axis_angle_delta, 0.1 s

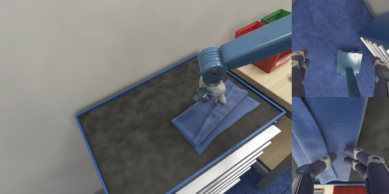R 427 -578 993, -12 -25 -96, 82 -56 5, 14, tips 0 -16 145, 12 16 146, -12 14 146. L 662 225 1215, 1 0 -100, 0 -100 0, 126, tips 0 75 145, 12 -74 147, -12 -74 147. Camera 484 -80 1584, 26 -60 -76, -96 -25 -13

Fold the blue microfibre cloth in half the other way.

right position: -0.1 -0.1 -1.0; rotation: 0.24 -0.97 0.06 0.2; gripper: 0.7; thumb: 0.0 0.5 -0.2; index: 0.0 -0.4 -0.1; middle: 0.0 -0.5 -0.2
left position: -0.1 0.0 -0.1; rotation: 0.04 1.00 0.00 0.1
